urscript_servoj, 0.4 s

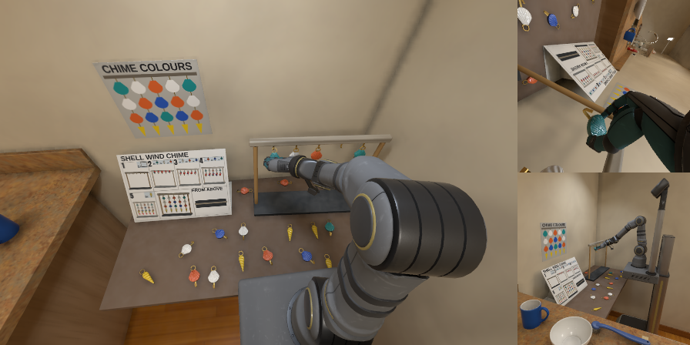R joints 11 1 -1 136 -76 -47 -26, 496 39 332, 89 -5 -46, 5 100 -1, 22, tips 13 16 104, 13 64 105, 5 36 58. Torso joints 589. Base. Head -7 49. Camera 17 150 819, 66 -8 -75, -12 -99 0
servoj([0.1990, 0.0110, -0.0147, 2.3657, -1.3278, -0.8152, -0.4611])
rq_move(186)
set_thumb([0.013, 0.016, 0.104])
set_index([0.013, 0.064, 0.105])
set_middle([0.005, 0.036, 0.058])
set_torso([0.589])
set_base([0.000, 0.000, 0.0000])
set_head([-0.1176, 0.8485])

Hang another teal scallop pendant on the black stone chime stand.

servoj([0.1933, 0.0967, -0.0104, 2.3189, -1.2944, -0.8106, -0.5081])
rq_move(233)
set_thumb([0.013, 0.020, 0.104])
set_index([0.013, 0.059, 0.105])
